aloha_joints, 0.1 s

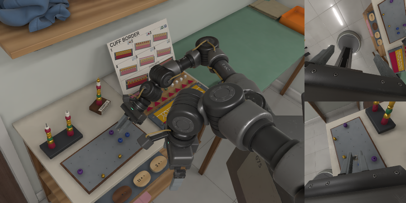R joints 48 84 -66 117 -30 -7 -99, 500 -418 118, 60 38 -70, 53 -85 -1, 15. L joints 156 -8 -116 95 -41 61 -154, 383 -57 446, 0 0 -100, 0 -100 0, 110. Torso joints 754. Base. Camera 536 291 1060, -15 -67 -73, -99 9 12
[2.715, -0.131, -2.024, 1.664, -0.713, 1.059, -2.692, 1.00, 0.832, 1.461, -1.150, 2.036, -0.524, -0.119, -1.735, 0.14, 0.754, 0.000, 0.000, 0.000]

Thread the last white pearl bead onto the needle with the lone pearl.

[2.713, -0.132, -2.025, 1.664, -0.713, 1.058, -2.692, 1.00, 0.945, 1.350, -1.136, 2.004, -0.656, -0.276, -1.569, 0.10, 0.754, 0.000, 0.000, 0.000]
